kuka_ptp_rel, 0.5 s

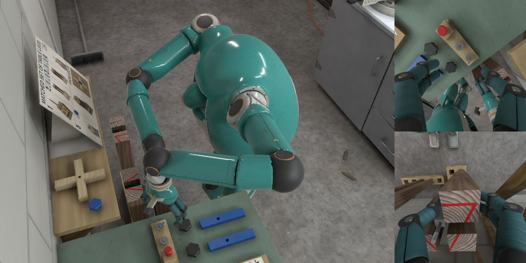R joints 96 0 -79 76 77 -85 2, 334 188 818, 0 -1 -100, -8 100 -1, 53, tips 0 -35 145, 12 36 146, -12 36 146. L joints 59 113 -41 121 -71 82 -10, 347 412 1005, 0 0 -100, 76 -65 1, 75, tips 0 47 145, 12 -45 147, -12 -45 147. Torso joints 456. Base. Camera 389 1019 1966, -16 -67 -72, -97 24 -1

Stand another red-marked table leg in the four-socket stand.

R: PTP_REL {A1 0.37, A2 0.16, A3 0.41, A4 0.40, A5 0.25, A6 -0.42, A7 0.23}
R: GRIP(38.6)
L: PTP_REL {A1 0.01, A2 0.12, A3 0.00, A4 0.16, A5 0.05, A6 -0.07, A7 0.07}
L: GRIP(75.2)
